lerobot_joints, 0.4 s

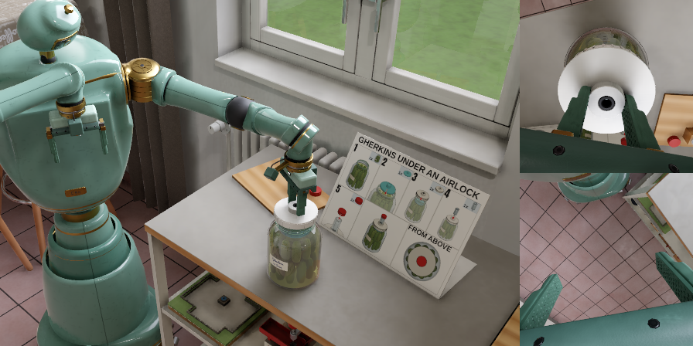R joints 117 5 -78 116 -106 115 -105, 284 34 323, 0 0 -100, 0 100 0, 110. L joints 83 51 -46 54 115 -139 142, 561 521 230, 0 0 -100, -100 -8 0, 37. Torso joints 299. Base. Camera 1674 23 1177, -77 28 -57, 34 94 0
{"right_j1.pos": 116.5, "right_j2.pos": 5.0, "right_j3.pos": -78.0, "right_j4.pos": 115.6, "right_j5.pos": -106.4, "right_j6.pos": 115.4, "right_j7.pos": -105.1, "right_grip.pos": 100, "left_j1.pos": 83.1, "left_j2.pos": 50.7, "left_j3.pos": -46.2, "left_j4.pos": 54.0, "left_j5.pos": 115.4, "left_j6.pos": -138.8, "left_j7.pos": 142.2, "left_grip.pos": 34, "t1.pos": 299.4, "forward.pos": 0.0, "left.pos": 0.0, "turn_left.pos": 0.0}

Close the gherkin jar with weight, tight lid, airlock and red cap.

{"right_j1.pos": 116.5, "right_j2.pos": 5.0, "right_j3.pos": -78.0, "right_j4.pos": 115.5, "right_j5.pos": -106.4, "right_j6.pos": 115.4, "right_j7.pos": -105.1, "right_grip.pos": 100, "left_j1.pos": 81.5, "left_j2.pos": 51.0, "left_j3.pos": -45.7, "left_j4.pos": 54.6, "left_j5.pos": 114.0, "left_j6.pos": -136.8, "left_j7.pos": 141.0, "left_grip.pos": 25, "t1.pos": 299.4, "forward.pos": 0.0, "left.pos": 0.0, "turn_left.pos": 0.0}
